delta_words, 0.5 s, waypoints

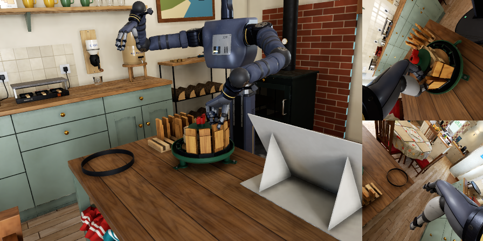R -272 66 1548, 0 100 0, -64 0 -77, 96, tips 15 -12 123, 21 106 124, 4 106 125, -13 107 122, -28 104 102. L 117 377 1088, -20 96 -19, 53 -6 -84, 7, tips 15 -35 124, 23 -58 126, 7 -57 125, -10 -42 56, -22 -42 50. Base. Camera 560, -2 30 95, 100 7 0

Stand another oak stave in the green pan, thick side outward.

R right 0t500500500 L right 2 down 11 near 3 tipaway 1 tipleft 1 close 7t501490497i499506498m499506497r500499500l501502502 B500500500
